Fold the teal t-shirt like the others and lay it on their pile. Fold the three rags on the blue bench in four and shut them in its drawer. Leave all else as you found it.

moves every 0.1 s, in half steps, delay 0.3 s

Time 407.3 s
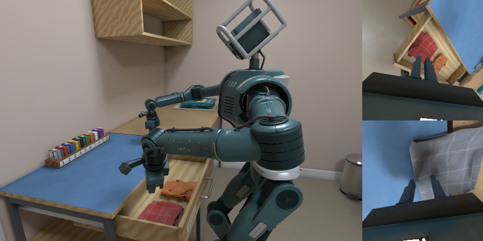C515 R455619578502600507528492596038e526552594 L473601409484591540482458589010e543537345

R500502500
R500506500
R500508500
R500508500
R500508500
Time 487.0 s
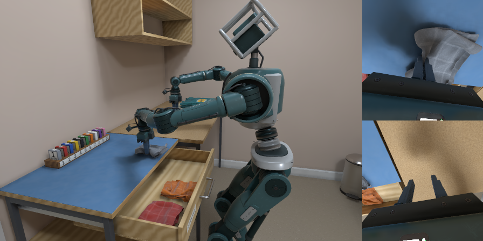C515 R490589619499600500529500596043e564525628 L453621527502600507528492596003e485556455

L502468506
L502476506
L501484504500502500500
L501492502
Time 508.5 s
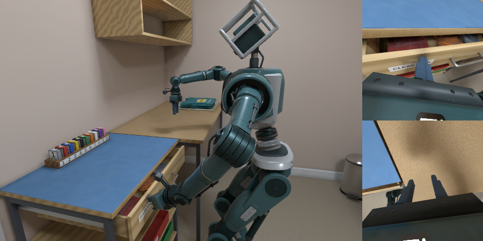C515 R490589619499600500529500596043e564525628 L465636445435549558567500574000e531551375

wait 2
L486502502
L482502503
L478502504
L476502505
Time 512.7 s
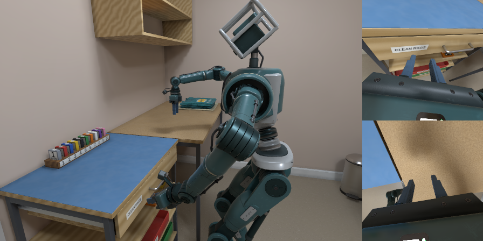C515 R490589619499600500529500596043e564525628 L470633441435550557566500575039e533545374

L525482484
L512490492
hold
hold
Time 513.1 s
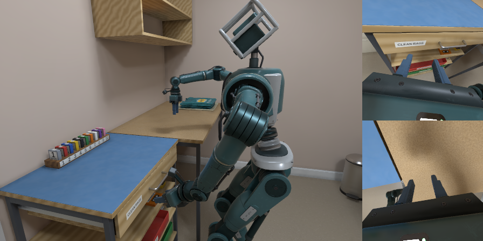C515 R490589619499600500529501596043e564525628 L478628436435550557566500575050e536535372

E498500
E483498
E456495
E422491
E390487
E368484
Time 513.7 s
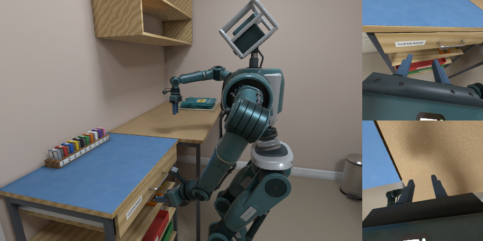C515 R490589619499600500529500596043e564525628 L480627435435550557566500575050e537533372

E359483
E366484
E385486
E417490
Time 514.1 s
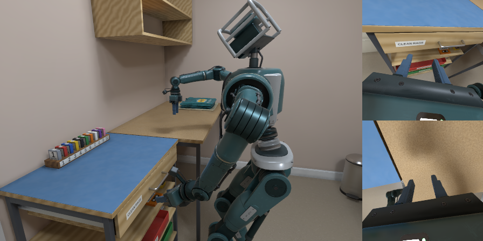C515 R490589619499600500529500596043e564525628 L480627435435550557566500575050e537534372

hold
hold
hold
hold
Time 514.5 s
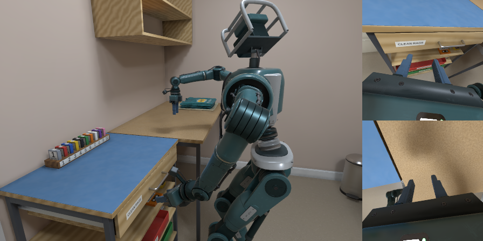C515 R490589619499600500529500596043e564525628 L480627435435550557566500575050e537534372

hold
hold
hold
hold
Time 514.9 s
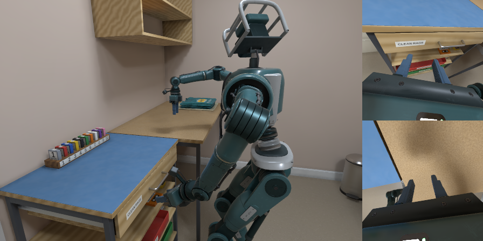C515 R490589619499600500529500596043e564525628 L480627435435550557566500575050e537534372

hold
hold
hold
hold
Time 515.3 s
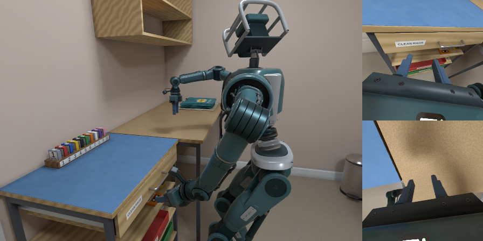C515 R490589619499600500529500596043e564525628 L480627435435550557566500575050e537534372

hold
hold
hold
hold
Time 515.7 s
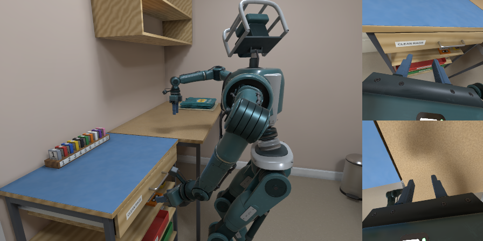C515 R490589619499600500529500596043e564525628 L480627435435550557566500575050e537534372

done
